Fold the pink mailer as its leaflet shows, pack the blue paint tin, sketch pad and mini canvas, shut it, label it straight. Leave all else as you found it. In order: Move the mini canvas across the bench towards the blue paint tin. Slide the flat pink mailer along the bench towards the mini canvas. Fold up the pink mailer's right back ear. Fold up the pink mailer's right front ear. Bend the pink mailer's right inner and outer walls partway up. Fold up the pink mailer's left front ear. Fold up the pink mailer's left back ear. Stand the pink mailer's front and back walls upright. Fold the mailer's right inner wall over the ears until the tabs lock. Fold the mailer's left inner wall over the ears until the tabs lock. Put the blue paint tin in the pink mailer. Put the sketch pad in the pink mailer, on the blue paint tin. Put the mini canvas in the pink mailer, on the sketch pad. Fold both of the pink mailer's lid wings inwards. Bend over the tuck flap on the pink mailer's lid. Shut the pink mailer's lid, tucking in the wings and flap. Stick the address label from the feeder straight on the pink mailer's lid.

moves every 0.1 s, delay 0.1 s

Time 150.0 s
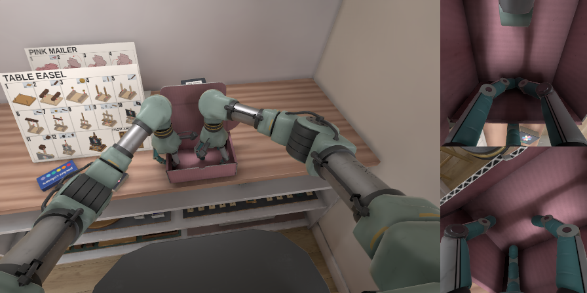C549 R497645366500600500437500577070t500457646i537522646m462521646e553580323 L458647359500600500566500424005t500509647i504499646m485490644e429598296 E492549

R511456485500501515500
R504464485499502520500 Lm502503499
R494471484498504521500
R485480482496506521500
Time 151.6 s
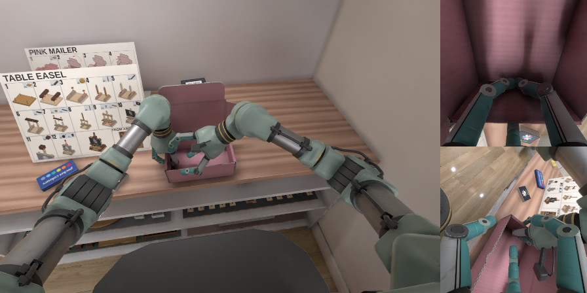C549 R473618341421561497479477595070t500457646i538522646m462521646e579600309 L457647360500600500566500424005t500509647i504499646m485490644e429599296 E492549

R476492480494508519500
R483494486496506513500
hold
hold
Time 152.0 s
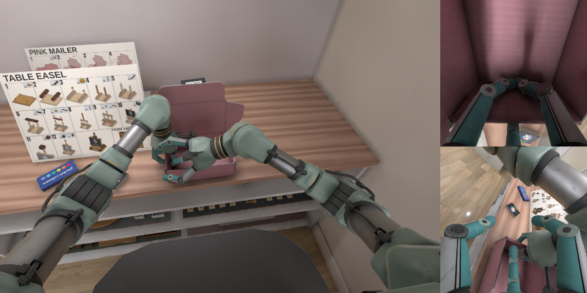C549 R464616334409541501493482598070t500457646i538522646m462521646e577611301 L458647360500600500566500424005t500509647i504499647m485490644e429599296 E492549

hold
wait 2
R499500499
hold
hold
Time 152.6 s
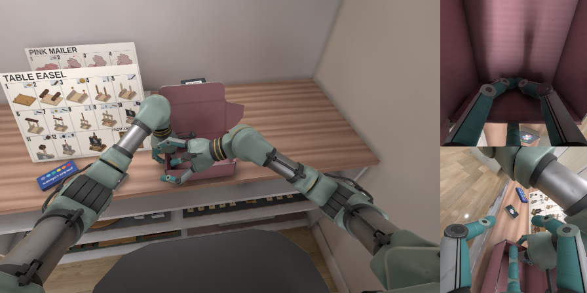C549 R464616334408540502494482598070t500457646i538522646m462521646e577612300 L458647360500600500566500424005t500509647i504499646m485490644e429599296 E492549

R499499498
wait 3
R517497497503495495500e511490505 L499500497t500496498i495501497m499501500
R534496496507489490500e525479511 L499499495t500517502i515490503m486493503
R548494495510485486500 L499495495t500539501i538477502m471485503
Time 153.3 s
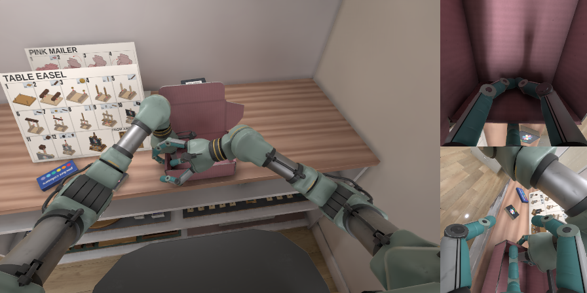C549 R465616333409541501493482598070t500457646i538522646m462521646e577611300 L458647360500600500566500424006t500509647i504499647m484489645e429599296 E492549

R549495494510484485500 L500488496500501499500t500543500i542474501m468483502
R548494493510485485500 L501476497501503497500t500530498i535479498
R548494493509485485500 L500468496502507494500t500516498
R548494493509485485500 L500462494503512493500t500506498i508495498m496497499
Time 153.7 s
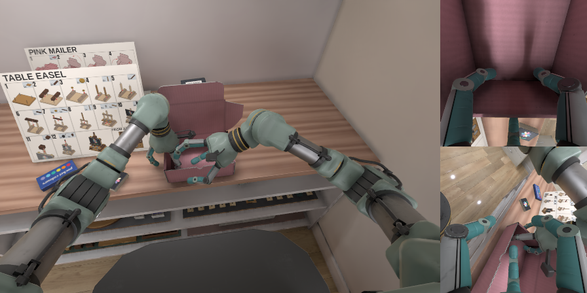C549 R482615331418557491471473592070t500457646i538522646m462521646e590600305 L457644358501600500565499424085t500551648i542476649m455474648e427598296 E492549

R548494493509484485500 L501461492503517493500t500503499
R547494493510484485500 L502462490504520494500
R547495493510484485500e520472502 L499464486504521495500e476483500
R547495493510485484500e519475500 L487471474503521498500
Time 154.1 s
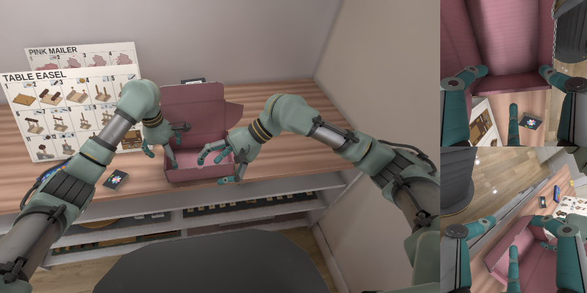C549 R500613329433572485449470581070t500457646i538522646m462521646e601587307 L458631356510599503549498413098t500557647i550471647m451471647e420594296 E492549

R547495493509485484500e518474499 L474478461501521500500e452483486
R547495493509485484500 L465484452500522502500e446483479
R547495493509485485500 L462485450499522503500
R547495492510485485500 L462487449499522504500
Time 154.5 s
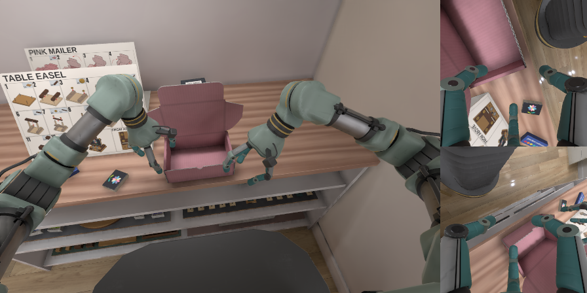C549 R518613327451586483430473566070t500457646i538522646m462521646e608578306 L451622345511599503524500403098t500557647i550471647m451471647e403588291 E492549

R547495493510484485500 L463486450500522504500
R547495493509484485500 L463486450500522504500e456481468
R547495493509485484500 L463486450500522504500
R547496492509485484500 L462487450499522504500
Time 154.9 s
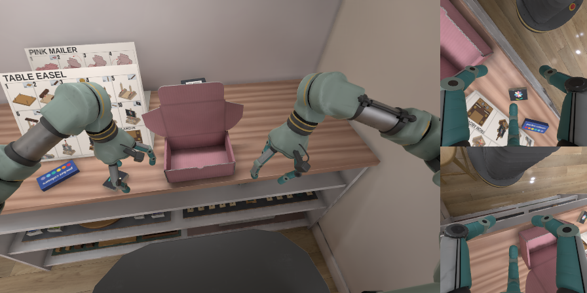C549 R536611325470595487414480548070t500457646i538522646m462521646e616569303 L438617327507600501497502400098t500557647i550471647m451471647e386582280 E492549

R548496492510485485500 L463487449499522504500e463479460
R548496492510485485500 L463486450499522503500
R545496492509486486500 L466487452500521503500
R531497494506490490500 L476491467500515502500
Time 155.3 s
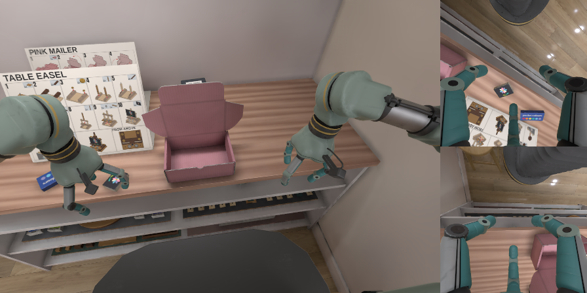C549 R554610323490599495405492529070t500457646i538522646m462521646e623563298 L425613309502600500470501405098t500557647i550471647m451471647e372574266 E492549

hold
R503499500 L498498497
hold
hold
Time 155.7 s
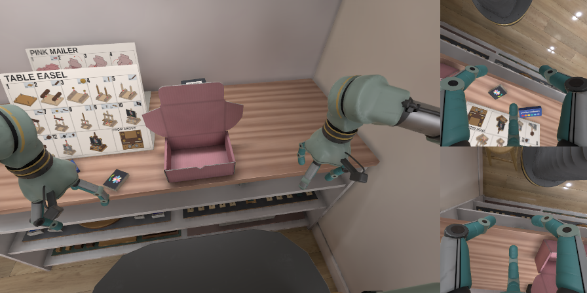C549 R562610322499600500402499520070t500457646i538522646m462521646e627561295 L418611301500600500457500410098t500557647i550471647m451471647e367572258 E492549

hold
hold
R500498498
R500498498 L500499498
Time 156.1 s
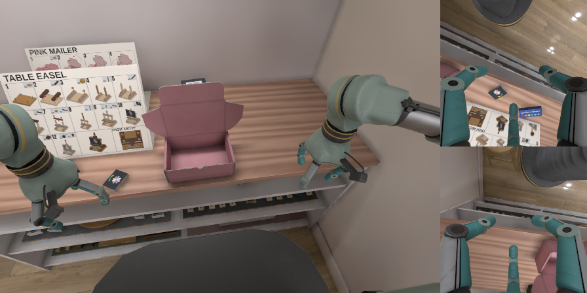C549 R562610322499600500402499520070t500457646i538522646m462521646e626561295 L418611301500600500457500410098t500557647i550471647m451471647e367571258 E492549

hold
hold
hold
B501503498
B503510494
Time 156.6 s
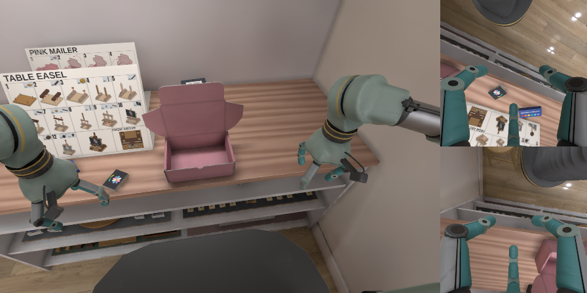C549 R562610322499600500402499520070t500457646i538522646m462521646e626561295 L418611301500600500457500410098t500557647i550471647m451471647e367571257 E492549

B506521486
B510533479
B514543472
B517552467
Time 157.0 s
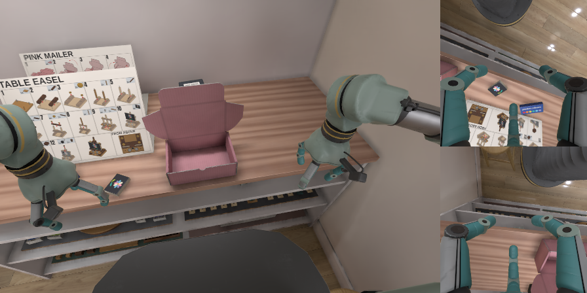C549 R561610322499600500402499520070t500457646i538522646m462521646e626561296 L417610301500600500457500410098t500557647i550471647m451471647e367572256 E492549

R498498500 B519559462
B520563459
B522565457
B522566457
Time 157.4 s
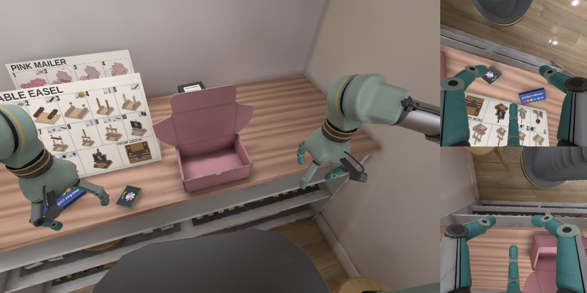C549 R562610322499600500402499520070t500457646i538522646m462521646e629561296 L418611301500600500457500409098t500557647i550471647m451471647e370572255 E492549

B521565458
B520561461
B518555464
B515547469
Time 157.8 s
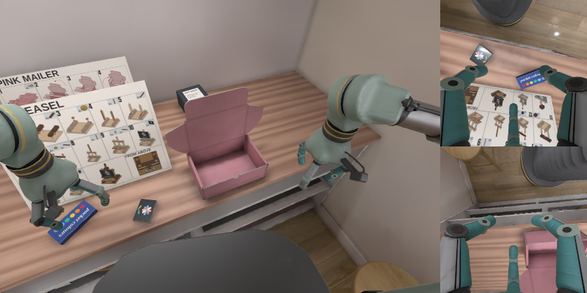C549 R563610322500600500402500520070t500457646i538522646m462521646e629561296 L419611301501600500457500410098t500557647i550471647m451471647e370572256 E492549

B512538475
L504497499500500501500 B509528482
B505517489
hold
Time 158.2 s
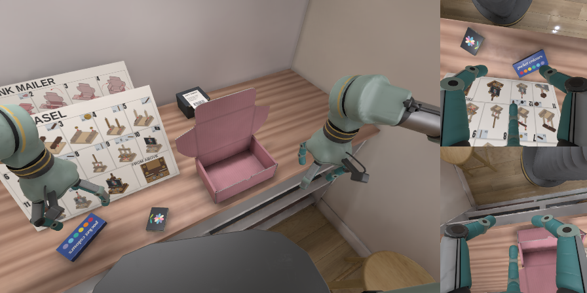C549 R563610322500600500402500520070t500457646i538522646m462521646e629561294 L419611301500600500457500410098t500557647i550471647m451471647e369571257 E492549

hold
hold
hold
hold
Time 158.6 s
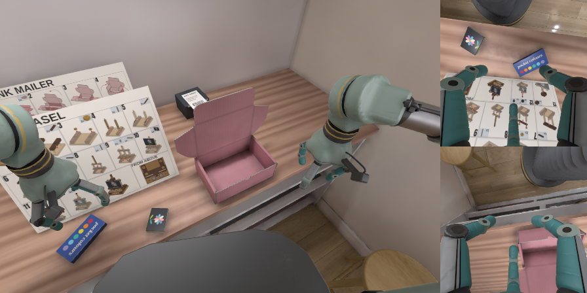C549 R562610322499600500402499520070t500457646i538522646m462521646e626561294 L418610301500600500457500410098t500557647i550471647m451471647e366571258 E492549

hold
hold
hold
hold
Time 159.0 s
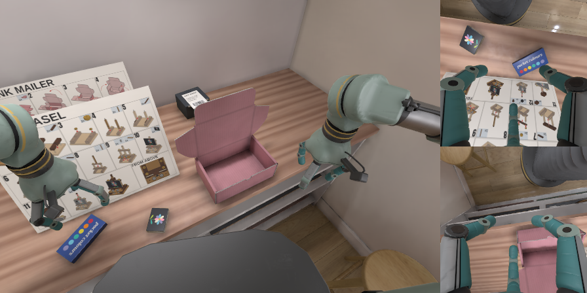C549 R562610322499600500402499520070t500457646i538522646m462521646e627561294 L418611301500600499457500410098t500557647i550471647m451471647e367571258 E492549

L490517491
L479536483
L470550477
L469551476e496530448
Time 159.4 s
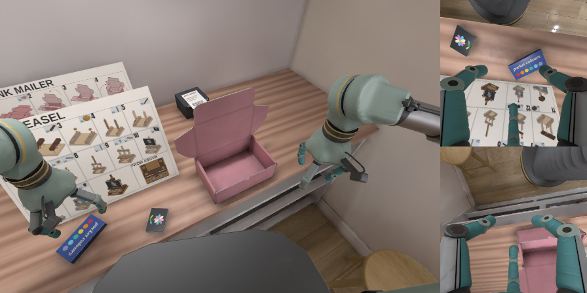C549 R562610322499600500402499520070t500457646i538522646m462521646e626561294 L414619298500600499457499410098t500557647i550471647m451471647e366575252 E492549

L469551476e498525449
L471549477e500520453
L480533484501501501500
L491516492
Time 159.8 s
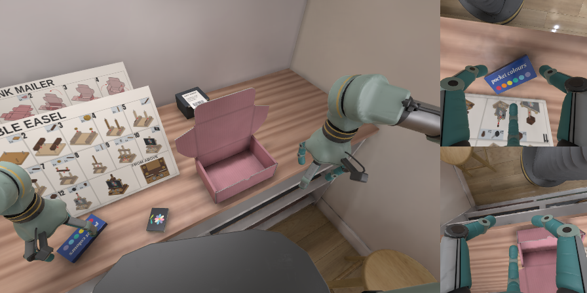C549 R562610322499600500402499520070t500457646i538522646m462521646e627561295 L403637290500600500457500409098t500557647i550471647m451471647e365584234 E492549

hold
L501499499
hold
hold
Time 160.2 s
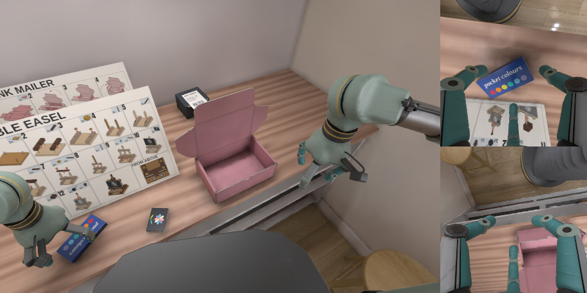C549 R562610322499600500402499520070t500457646i538522646m462521646e626561295 L402639289500600500457500410098t500557647i550471647m451471647e365585229 E492549

hold
L500507499t500494500i496503500m504503500
L500515499500501500500
L500518499i496503500
L499514499i496502500m504502500
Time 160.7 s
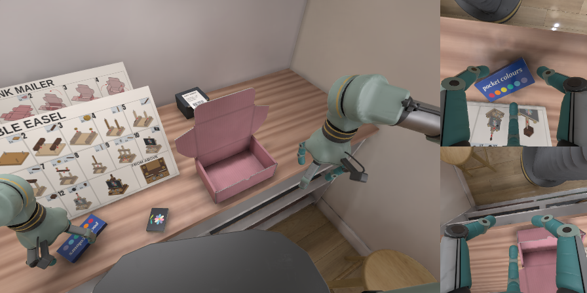C549 R562610322499600500402499520070t500457646i538522646m462521646e626561295 L402643289500600500456500410090t500552647i547473647m454473647e365586229 E492549

L500510499t500498500i496502500m504502500
L500508499500500500500t500496500i496502500m504502500
L501508499t500495500i496502500m504502500
L500507499t500495500i496502500m504502500
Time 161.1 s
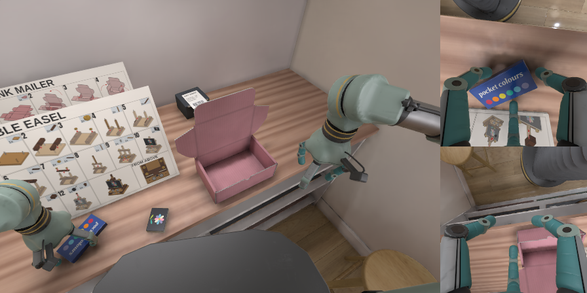C549 R562610322499600500402499520070t500457646i538522646m462521646e627561295 L402647289500600500456500410082t500549647i543475647m458476647e367589228 E492549

Lt500495500i496502500m504503500
L500501499t500495500i496503500m504503500
Lt500495500i496503500m504503500
Lt500495500i496503500m505502500
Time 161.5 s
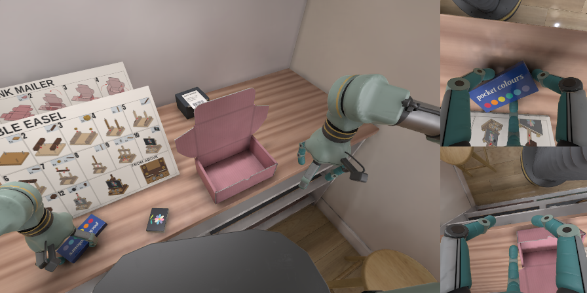C549 R562610322499600500402499520070t500457646i538522646m462521646e627561295 L402649289500600500456500410071t500543647i538478647m462478647e367590228 E492549

Lt500501500i495502500m505502500
Lt500498499i497502499m503502499
Lt500492499i490506498m510506498
Lt500486497i484509496m516509496
L501497499t500485497i482510495m518510495
L501492499
L500481499
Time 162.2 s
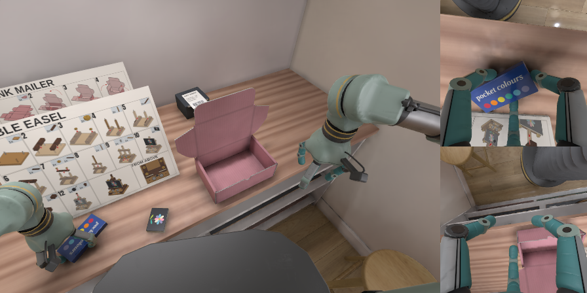C549 R562610322499600500402499520070t500457646i538522646m462521646e627561295 L402649289500600500456500410065t500540646i536480647m465480647e367590228 E492549

L500469499
L500462499e491479508
L500462499e492480508
L500474499
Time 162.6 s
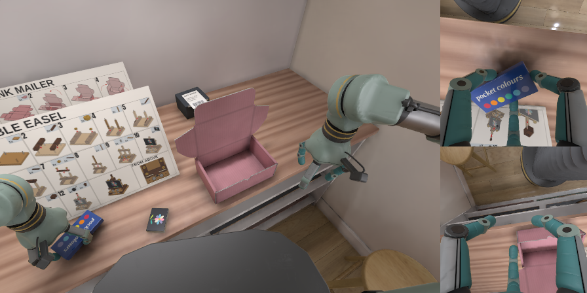C549 R562610322499600500402499520070t500457646i538522646m462521646e627561295 L402640289500600500456500410065t500540646i536480646m465480647e365584229 E492549

L500486499
hold
hold
hold
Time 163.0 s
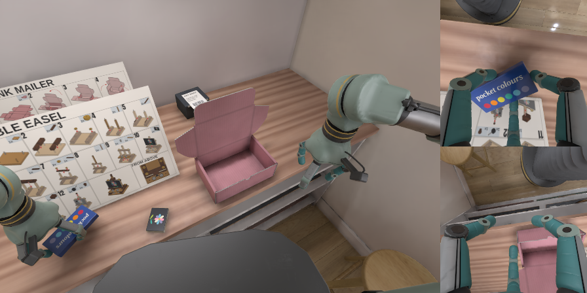C549 R562610322499600500402499520070t500457646i538522646m462521646e627561295 L402634289500600500456500410065t500540646i536480646m465480647e363581231 E492549

hold
hold
L501499501
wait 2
L500499499
hold
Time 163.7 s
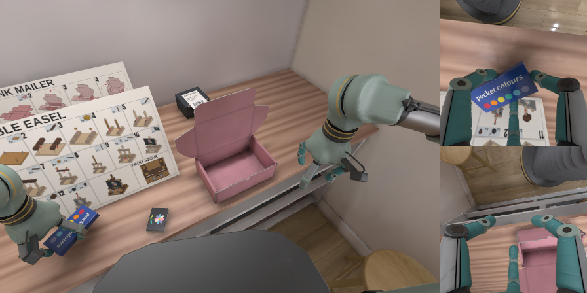C549 R562610322499600500402499520070t500457646i538522646m462521646e627561295 L402634289500600500456500410065t500540646i536480646m465480647e363581231 E492549

hold
L519489507500503500500
L539481516500506500500
L554476523501509500500
L557480525500509500500
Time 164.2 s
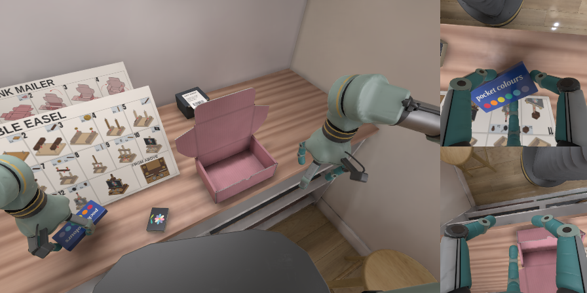C549 R562610322499600500402499520070t500457646i538522646m462521646e627561295 L410630293500600500452500412065t500540646i536480646m465480647e365582238 E492549

L558486524500509500500e529509566
L559492524500509500500e535510565
L560496524501509499500e540510561
L560497524501509499500e543507558
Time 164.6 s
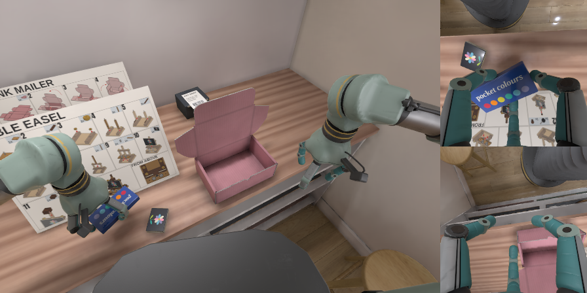C549 R562610322499600500402499520070t500457646i538522646m462521646e626561294 L431626302499600500442499418065t500540646i536480646m465480647e374585261 E492549

L560497525500509499500e546505555
L559497524500510500500e547500552
L559498524500510500500e548496548
L559498524501509499500e551498542
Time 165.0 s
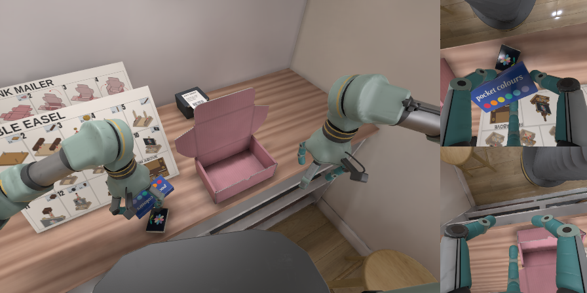C549 R562610322499600500402499520070t500457646i538522646m462521646e626560294 L452626311499600500433499426065t500540646i536480646m465480647e389587281 E492549

L559497525501509499500e554501537
L559497525501509499500e557504532
L558497527500509499500
L556498529500509499500e557496526
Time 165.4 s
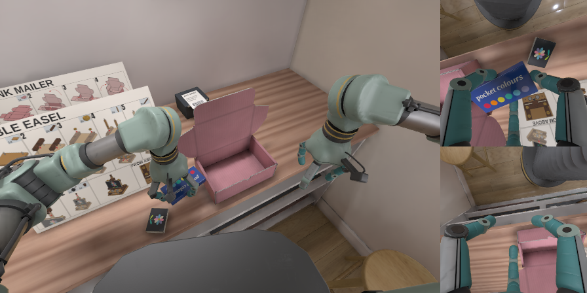C549 R562610322499600500402499520070t500457646i538522646m462521646e626561294 L474625321500600500425500434065t500540646i536480646m465480647e408586296 E492549

L553498534501509500500
L550498537501510500500
L548498540501509499500
L547499540501509499500e567505506
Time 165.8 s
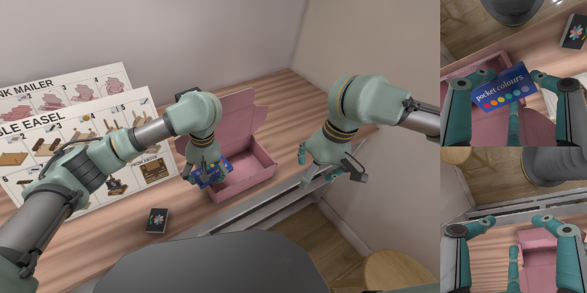C549 R562610322499600500402499520070t500457646i538522646m462521646e626561294 L493625334499600499418499443065t500540646i536480646m465480647e429584304 E492549

L544503537501508499500
L538510531501508499500
L523525519
L509540508
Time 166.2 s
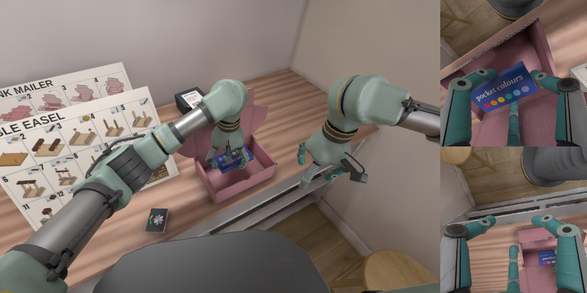C549 R562610322499600500402499520070t500457646i538522646m462521646e626561294 L509628347500600499412499452065t500540646i536480646m465480647e452585306 E492549

L499547500
L497544498
L498533498501500500500
L499521499i483509496m518508495
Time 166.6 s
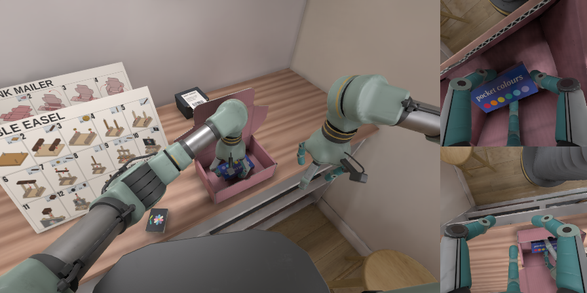C549 R562610322499600500402499520070t500457646i538522646m462521646e626561294 L510644348500600500412500453065t500540646i536480646m465480647e458594301 E492549

L499509499
hold
hold
L499499498t500491498i486507497m513507497
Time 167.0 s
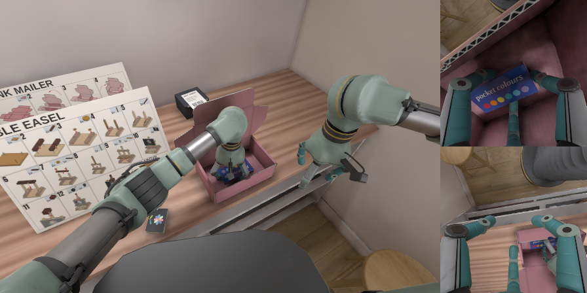C549 R562610322499600500402499520070t500457646i538522646m462521646e626561294 L510648348500600500412500453065t500539646i536479646m465480647e459596299 E492549

Lt500497499i495502499m504503499
Lt500501500i501500500m499500500
Lt500502500i502499500m498499500
Lt500503500i503499500m498498500
Lt500504500i503498500m497498500
Lt500512500i511493500m489493500
Lt500514500i515491500m485491500
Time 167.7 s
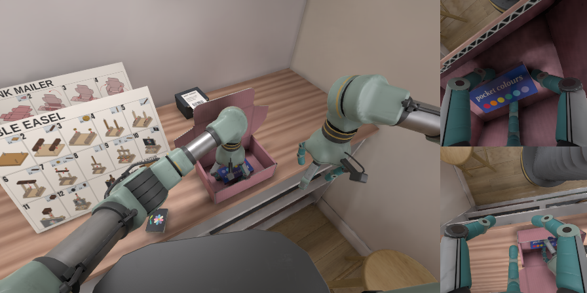C549 R562610322499600500402499520070t500457646i538522646m462521646e626561294 L510648348500600500412500453071t500543646i539478646m462478647e459596299 E492549

Lt500511500i515491499m484491499
Li511493499m488493499
Li501499500
L499497499i496502500m502501500
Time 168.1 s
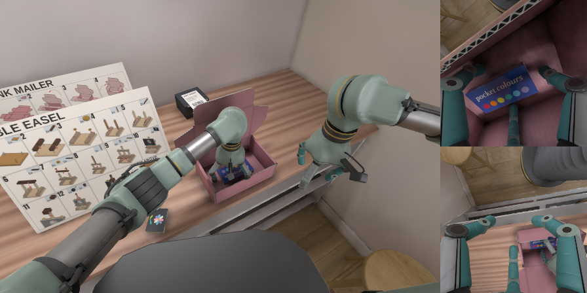C549 R562610322499600500402499520070t500457646i538522646m462521646e626561294 L510648348500600500412500453104t500556646i554469646m447469646e459596299 E492549

L499492499i494504500m505503500
L499475499i495503500m506503500
L499458499
L499445499
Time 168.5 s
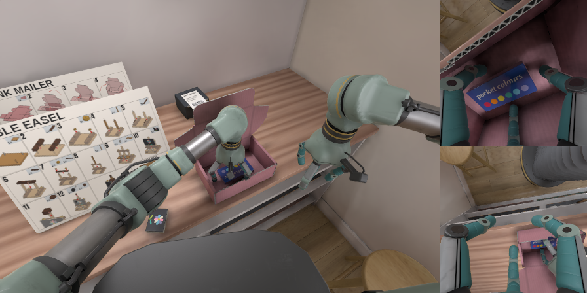C549 R562610322499600500402499520070t500457646i538522646m462521646e626561294 L510646348500600500412500453100t500557647i550471646m449470646e459595300 E492549

L497446497
L486457487500501500500e473473515
L472473476500502500500m501501501
L457487465
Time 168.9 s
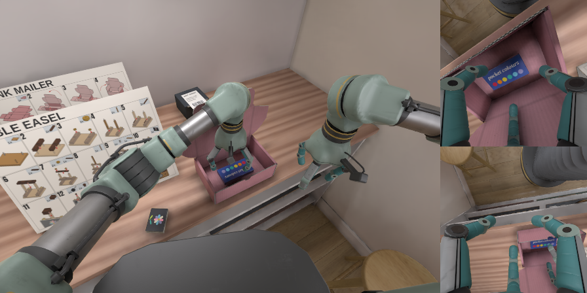C549 R562610322499600500402499520070t500457646i538522646m462521646e626561294 L509628347500600501412500453098t500557646i549472646m450471646e454586305 E492549

L451495458499503500500
L448498455499503500500
L448500455499504500500e440503486
L446499460499503500500e442504481
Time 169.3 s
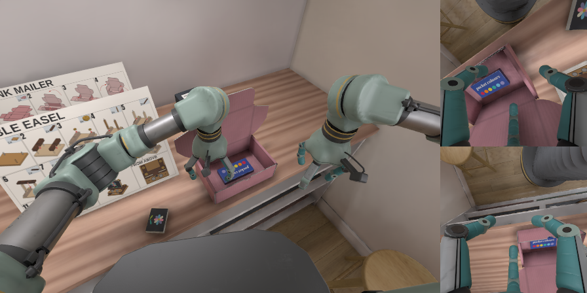C549 R562610322499600500402499520070t500457646i538522646m462521646e626561294 L493625334500600501410501456097t500557646i549472646m451472647e431584305 E492549

L444500464499503500500e443504477
L441499468499503500500e442501473
L439500470499503500500e443501469
L438500472499503500500e445502464
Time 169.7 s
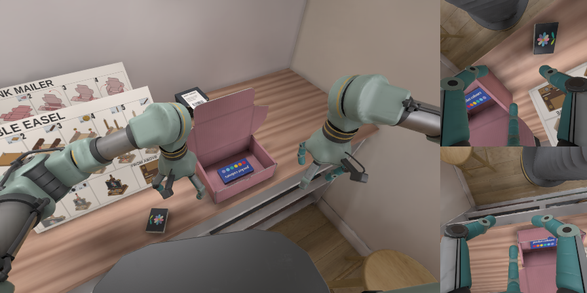C549 R562610322499600500402499520070t500457646i538522646m462521646e626561294 L473625321500600501409501459097t500557646i549472646m451472647e410584297 E492549

L438500473499503500500e448502460
L438499474499504501500e449501456
L438499473500504501500e452499452
L438499473500503501500e454499447
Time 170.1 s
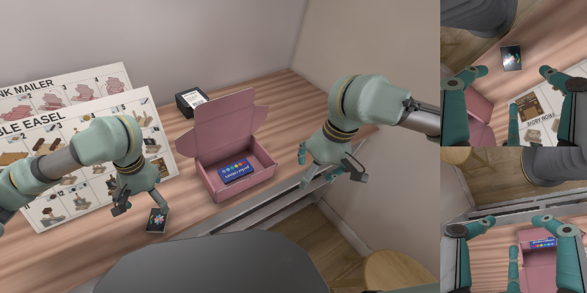C549 R562610322499600500402499520070t500457646i538522646m462521646e626561294 L452625311501600500407501463097t500557646i549472646m451472647e390585283 E492549

L438499473500503500500e457498442
L438499474500503500500e463496441
L439499474500503500500e466493439
L439499473500503501500e470490438
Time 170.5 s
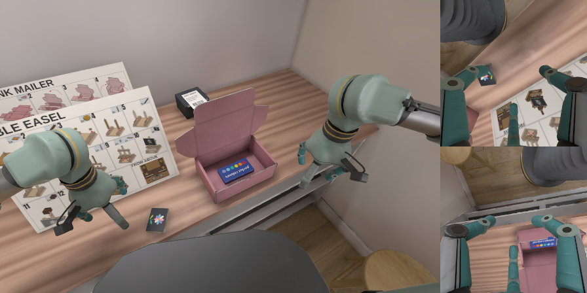C549 R562610322499600500402499520070t500457646i538522646m462521646e627561294 L429625302500600501406501467097t500557646i549472646m451472647e374584262 E492549

L439499473499503501500
L439499473500503501500
L439500474500503500500
L439500473500503500500e483464441
